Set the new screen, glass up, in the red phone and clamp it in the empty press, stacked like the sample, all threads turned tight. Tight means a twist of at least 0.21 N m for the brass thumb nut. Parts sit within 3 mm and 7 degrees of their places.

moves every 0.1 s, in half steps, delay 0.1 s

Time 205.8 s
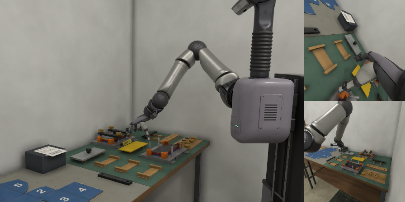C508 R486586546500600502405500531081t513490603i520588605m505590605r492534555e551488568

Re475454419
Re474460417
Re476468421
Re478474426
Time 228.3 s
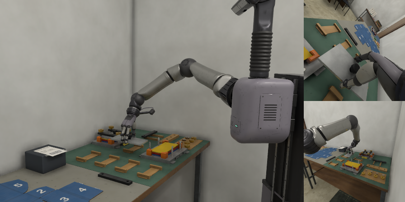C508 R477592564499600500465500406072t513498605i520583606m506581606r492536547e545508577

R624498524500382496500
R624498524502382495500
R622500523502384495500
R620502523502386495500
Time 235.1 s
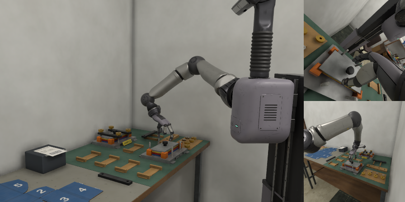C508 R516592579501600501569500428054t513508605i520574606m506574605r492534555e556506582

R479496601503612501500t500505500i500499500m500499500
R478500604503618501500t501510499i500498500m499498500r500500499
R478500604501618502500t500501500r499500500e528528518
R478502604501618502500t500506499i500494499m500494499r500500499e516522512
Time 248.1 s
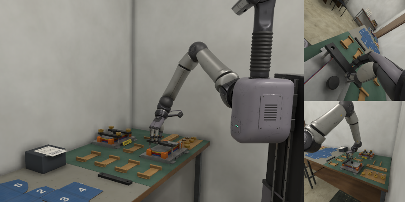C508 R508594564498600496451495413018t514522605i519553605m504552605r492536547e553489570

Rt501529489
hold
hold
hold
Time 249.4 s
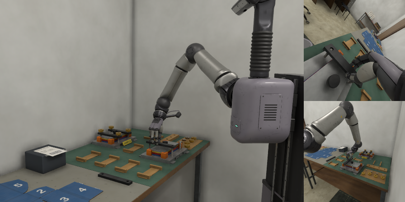C508 R508596564501600495456496410018t513522605i519553605m504552605r492536547e550491570

hold
R502506499t501529489
R502512499
R502516499
R501516497
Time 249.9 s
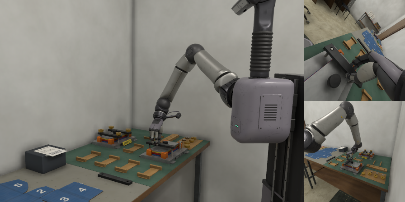C508 R508597564501600495456496410018t513522605i519553605m504552605r492536547e549492571

R501510497
hold
hold
hold
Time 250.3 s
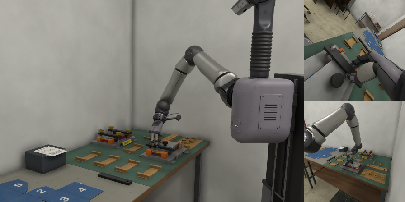C508 R508599564501600495456496410018t513522605i519553605m504552605r492536547e549493571

Rt500515496i499492498m500493498
Rt501500500i500499500m500499500
Rt500499500i500502500m500501500
Rt500498500i500503500m500503500
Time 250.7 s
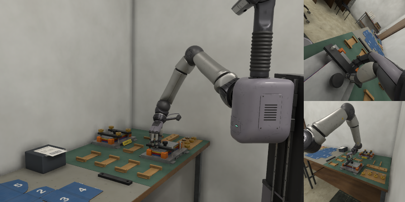C508 R508599564501600495456496410020t513521605i519553606m504553606r492536547e549493571

Rt500497499i500504499m500504499
Rt500494499i500507499m500509499r500499502
Rt500493500i500509500m500510500r500499504
Rm501508500r500498506
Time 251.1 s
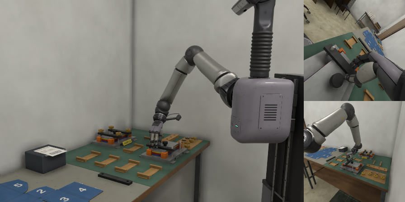C508 R508599564501600495456496410028t513517604i519558605m504558605r492536547e549493571

Rt500498500r500499505
Ri501502500r500499504
Rr500500503
hold
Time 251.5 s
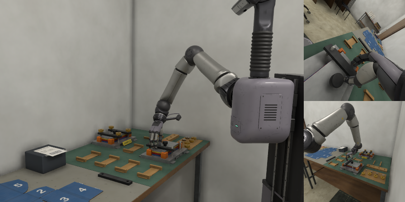C508 R508599564501600495456496410040t513513604i520565605m505565605r492533554e549493571

R499494498
R498484496
R490474483e496480480
R477464462
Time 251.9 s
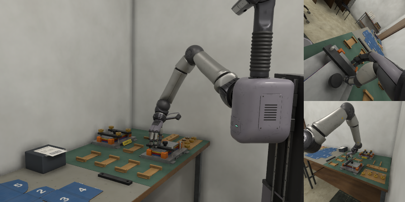C508 R507597564501600495456496410040t513513604i520566605m505565605r492534555e549492570

R453464433503502501500
R431470404
R415482382503504501500
R408492372503504501500e443500440
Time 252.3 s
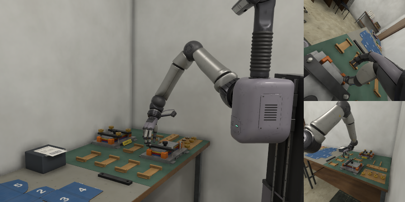C508 R499593553501600497455497411040t513513604i520566605m505565605r492534555e547489565

R407502369503504501500e433510433
R406512367503504501500e429522429
R406520367503504501500e430532426
R406528367501506502500e429542420
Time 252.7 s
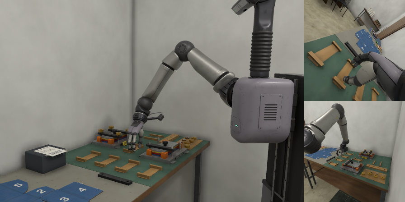C508 R481594528501600499453499412040t513513604i520566605m505565605r492534555e533491551

R408534372501506502500
R413540377501504502500
R426540393502504504500
R444532418
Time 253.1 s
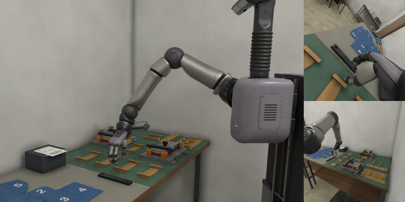C508 R467599510501600500451500413040t513513604i520566605m505565605r492534555e524497539

R466520447
R482508475
hold
hold
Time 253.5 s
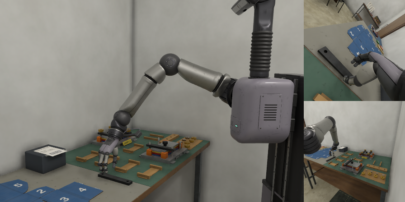C508 R461603501500600500450500414040t513513604i520566605m505565605r492534555e519504531

hold
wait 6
R504498498502500499500
hold
hold
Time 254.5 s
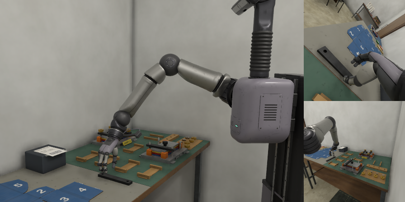C508 R461603501500600500450500414040t513513604i520566605m505565605r492534555e519504531

R502498499
hold
hold
R502508499
R503518497
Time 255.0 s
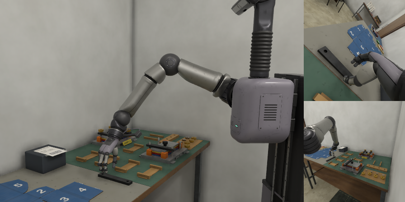C508 R461603502500600500450500414040t513513604i520566605m505565605r492534555e519504531

R503530497
R503536497498500501500
R503534497
R502524499
